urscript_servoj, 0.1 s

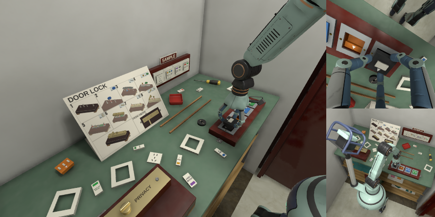R joints 12 19 124 3 30 -108, 375 -84 74, 0 0 -100, -6 100 0, 50, tips 0 -30 145, 29 16 146, -31 17 146. Torso joints 288. Base. Camera 160 465 547, 64 -48 -60, -63 -77 -6
servoj([0.2116, 0.3334, 2.1565, 0.0454, 0.5318, -1.8844])
rq_move(166)
set_thumb([0.000, -0.030, 0.145])
set_index([0.029, 0.016, 0.146])
set_middle([-0.031, 0.017, 0.146])
set_torso([0.288])
set_base([0.000, 0.000, 0.0000])

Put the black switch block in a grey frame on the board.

servoj([0.2093, 0.3420, 2.1580, 0.0444, 0.5258, -1.9073])
rq_move(192)
set_thumb([0.000, -0.024, 0.143])
set_index([0.014, 0.012, 0.141])
set_middle([-0.015, 0.012, 0.141])
